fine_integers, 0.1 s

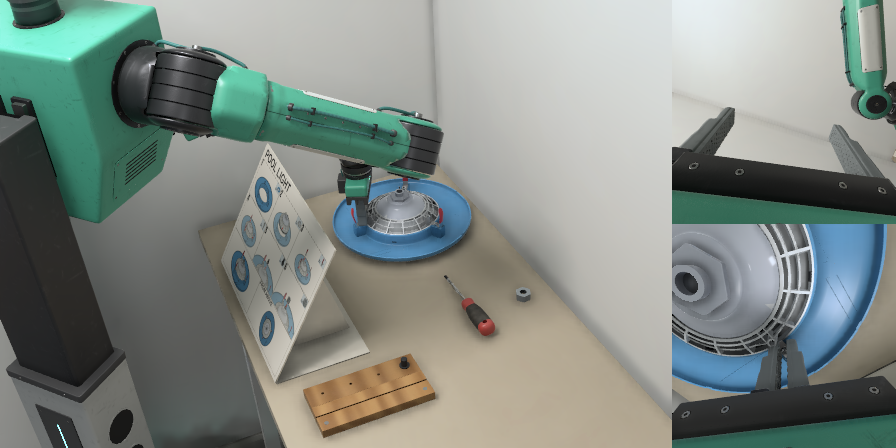R 555 -252 48, 0 -1 -100, -93 -37 0, 8. L 412 -59 407, 57 -78 27, 14 -23 -96, 110. Base. Camera -864 -1083 1202, 69 44 -58, 47 -88 -10
55486,-25154,4751,25958,-17588,27,756,41231,-5942,40679,-5329,15706,-20750,11000,0,0,0

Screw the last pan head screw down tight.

55447,-25071,4733,26339,-17019,7,1256,41229,-5920,40680,-5332,15711,-20747,11000,-5,2,3
